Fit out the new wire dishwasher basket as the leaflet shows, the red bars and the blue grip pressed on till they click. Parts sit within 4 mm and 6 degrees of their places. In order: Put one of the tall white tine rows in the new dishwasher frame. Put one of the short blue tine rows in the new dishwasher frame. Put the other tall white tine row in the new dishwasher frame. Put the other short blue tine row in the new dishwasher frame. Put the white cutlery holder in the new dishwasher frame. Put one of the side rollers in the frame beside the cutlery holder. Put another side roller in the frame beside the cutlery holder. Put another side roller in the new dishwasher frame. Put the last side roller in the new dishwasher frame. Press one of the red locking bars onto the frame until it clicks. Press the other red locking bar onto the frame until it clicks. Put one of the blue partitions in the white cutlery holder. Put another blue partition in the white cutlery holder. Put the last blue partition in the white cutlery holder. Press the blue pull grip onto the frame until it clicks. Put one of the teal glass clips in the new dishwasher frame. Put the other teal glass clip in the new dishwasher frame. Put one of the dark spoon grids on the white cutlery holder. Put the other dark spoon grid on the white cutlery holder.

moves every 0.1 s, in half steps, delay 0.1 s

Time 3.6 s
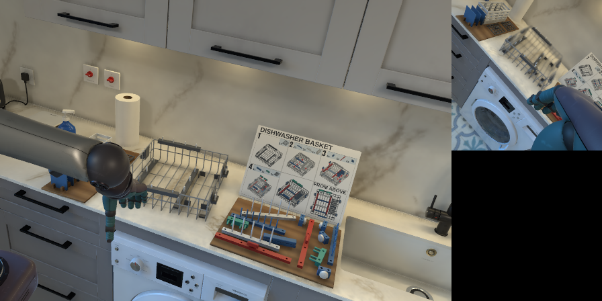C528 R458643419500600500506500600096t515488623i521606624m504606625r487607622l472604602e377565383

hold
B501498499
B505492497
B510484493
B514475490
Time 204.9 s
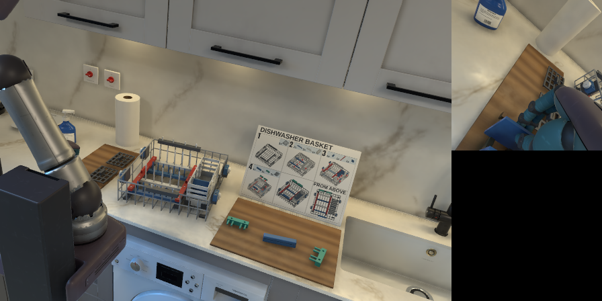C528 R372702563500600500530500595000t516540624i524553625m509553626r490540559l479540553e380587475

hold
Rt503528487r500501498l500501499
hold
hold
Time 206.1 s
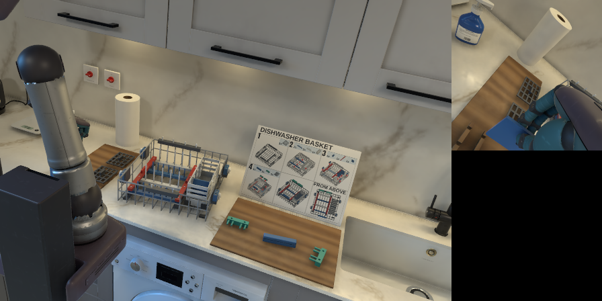C528 R388677565500600500529500596000t514540624i523554625m504553625r490542556l478542551e406577467

R672486513501494498500
R675496512m504488494
R677498513503494500500
R675498512t500527487i497485493
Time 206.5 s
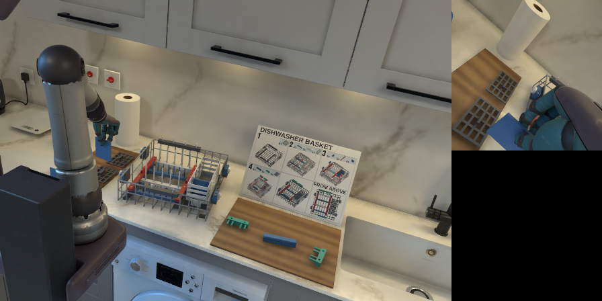C528 R415676567500600500527500596000t518541624i523555626m504552625r490543556l478542551e415575466

R672498513504496498500
R665498512502496497500
R662498513502494497500
R661498511t498527487i498484493
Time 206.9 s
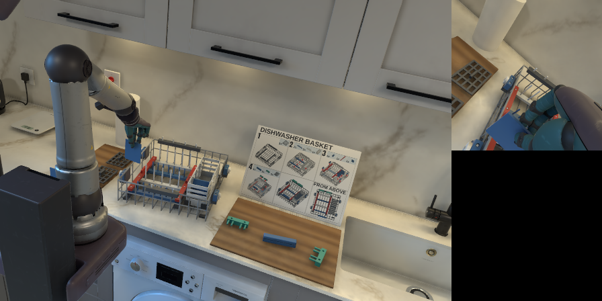C528 R445676570501600501524498597000t518541624i523555625m505551625r490543556l478542551e418576470

R665498512503494500500
R671498511
R675498512504494498500t497527487i495486494m500488493e550520577
R678498512
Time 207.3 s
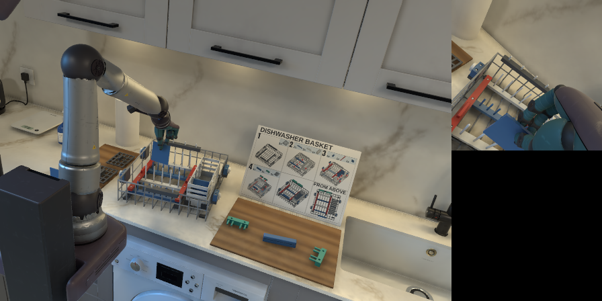C528 R469676572501600502522498598000t517540624i525554625m506552626r490543556l478542551e424578481

R678498512502494497500
R676500510
R653510508501496498500
R614528504503496500500
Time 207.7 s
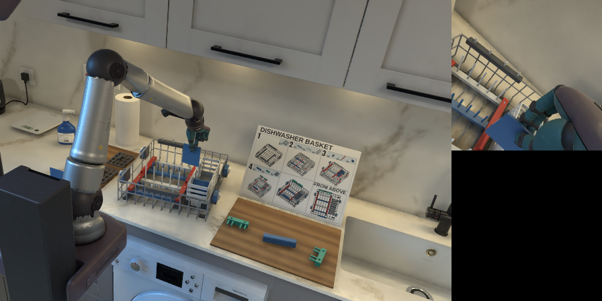C528 R497676574502600503519497598000t517541624i523555625m507552625r490543556l478542551e436583494

R566534501
R531526498t496527487i497485493m498489494
hold
hold
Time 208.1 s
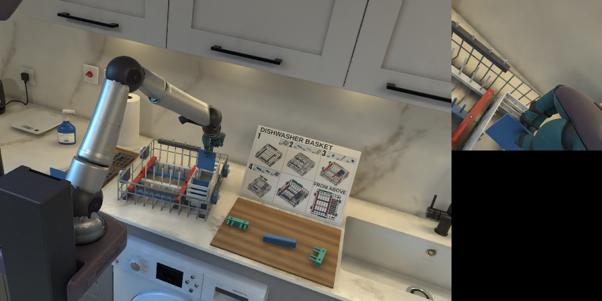C528 R506681575501600504518496598000t516541624i522555625m505552625r490543556l478542551e443587498

hold
R498500499i498484493m500487493
hold
hold
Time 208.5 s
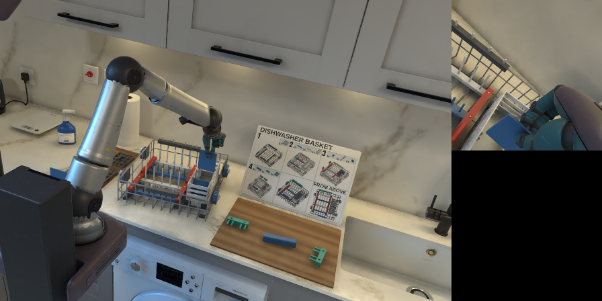C528 R506681575502600504518496598000t515541624i521555625m501552625r490543556l478542551e443587498

Rt498526487m504487492
R497498498
hold
Rt497527487m502487493
